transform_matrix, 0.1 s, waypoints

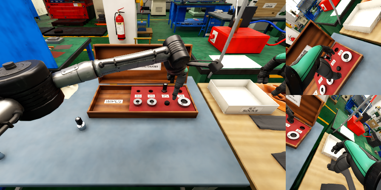R 467 -396 213, 0 1 -100, 99 -13 0, 46, tips 15 17 124, 23 77 125, 6 78 126, -10 40 66, -21 39 60. L 551 -139 128, 0 0 -100, -91 41 0, 74, tips 15 -2 124, 24 -91 125, 6 -91 126, -10 -40 66, -21 -39 59. Base. Head 0 33. Camera 151 0 449, 75 0 -66, 0 -100 0
right matrix: 0.128 0.992 0.001 0.467 0.992 -0.128 0.007 -0.396 0.007 0.001 -1.000 0.213; gripper: 0.046; thumb: 0.015 0.017 0.124; index: 0.023 0.077 0.125; middle: 0.006 0.078 0.126; ring: -0.010 0.040 0.066; little: -0.021 0.039 0.060
left matrix: -0.409 -0.913 0.004 0.551 -0.913 0.409 0.002 -0.139 -0.003 -0.003 -1.000 0.128; gripper: 0.074; thumb: 0.015 -0.002 0.124; index: 0.024 -0.091 0.125; middle: 0.006 -0.091 0.126; ring: -0.010 -0.040 0.066; little: -0.021 -0.039 0.059
base: 0.000 0.000 0.000
head: 0.001 0.576

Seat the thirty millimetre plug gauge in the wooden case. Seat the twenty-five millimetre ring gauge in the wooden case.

right matrix: 0.121 0.993 -0.004 0.467 0.993 -0.121 0.005 -0.381 0.005 -0.005 -1.000 0.213; thumb: 0.015 0.017 0.125; index: 0.023 0.076 0.126; ring: -0.010 0.041 0.065
left matrix: -0.447 -0.895 -0.001 0.541 -0.895 0.447 -0.002 -0.099 0.002 0.000 -1.000 0.128; index: 0.024 -0.090 0.125; middle: 0.006 -0.092 0.126; ring: -0.010 -0.041 0.065
head: 0.002 0.576
